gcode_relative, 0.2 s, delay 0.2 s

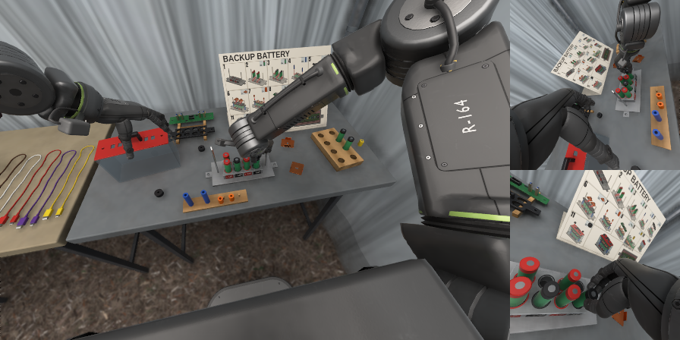R 500 -91 77, 2 1 -100, 86 -50 2, 14, tips 12 25 104, 20 52 105, 5 53 105, -9 36 47, -18 36 43. L 462 165 227, 0 0 -100, -71 70 0, 81, tips 13 10 103, 18 -89 104, 3 -90 105, -11 -90 102, -24 -88 86. Base. Camera 127 -14 507, 59 -12 -80, -19 -98 0

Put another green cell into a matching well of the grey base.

T1 G91 G1 X0.2 Y0.2 Z1.4 A0.0 B0.0 C0.0 S20.5
T1 M100 (thumb) -0.5 -2.3 0.1
T1 M100 (index) 0.2 3.2 0.2
T1 M100 (middle) 0.0 3.2 0.3
T2 G91 G1 X0.1 Y22.6 Z0.2
